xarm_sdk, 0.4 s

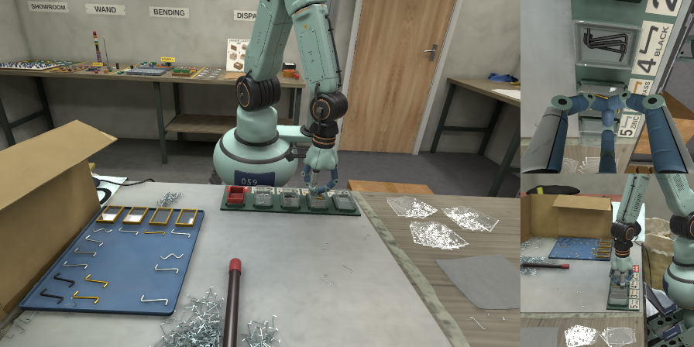R 240 182 40, -1 -1 -100, -91 41 0, 1, tips 0 -7 133, 8 3 133, -8 6 133. Base. Camera 1017 14 488, -89 1 -45, -1 100 4
arm.set_servo_cartesian([239.6, 182.0, 39.9, 179.9, -0.6, -114.5])
arm.set_gripper_position(7)
arm.move_thumb(0.0, -7.3, 132.9)
arm.move_index(8.2, 2.5, 132.6)
arm.move_middle(-8.1, 5.7, 132.9)
base.move(0.0, 0.0, 0.0)

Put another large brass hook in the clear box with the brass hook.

arm.set_servo_cartesian([239.5, 181.9, 40.0, 179.9, -0.6, -114.5])
arm.set_gripper_position(114)
arm.move_thumb(0.0, -17.4, 132.9)
arm.move_index(15.0, 8.9, 132.6)
arm.move_middle(-14.7, 8.5, 132.8)
